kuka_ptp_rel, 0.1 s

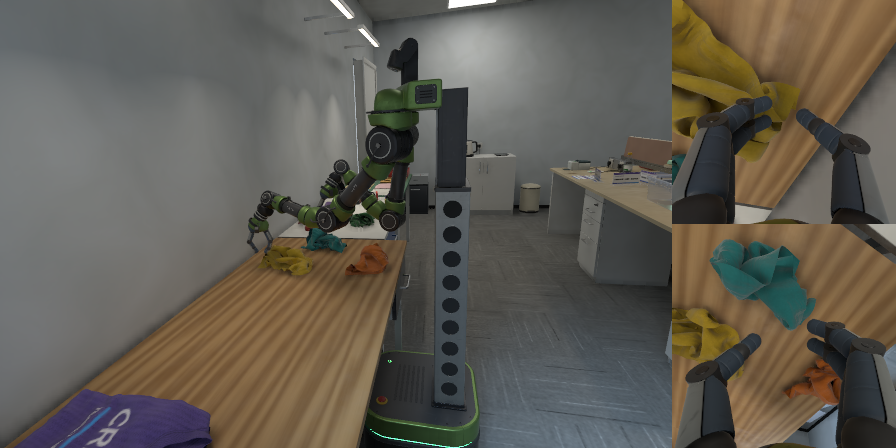R joints 15 2 137 29 -106 151, 439 -265 962, 0 0 -100, -86 -51 0, 51, tips 0 -35 146, 12 33 147, -12 33 147. L joints -24 38 65 -26 -71 -139, 701 -8 867, 0 0 -100, 96 27 0, 26, tips 0 22 146, 12 -21 147, -12 -21 146. Torso joints 583. Base. Camera -66 1441 1411, 26 -93 -27, -97 -25 -6

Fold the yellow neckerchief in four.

R: GRIP(51.0)
L: PTP_REL {A1 0.00, A2 -0.12, A3 -1.13, A4 -0.20, A5 1.12, A6 0.58}
L: GRIP(26.8)
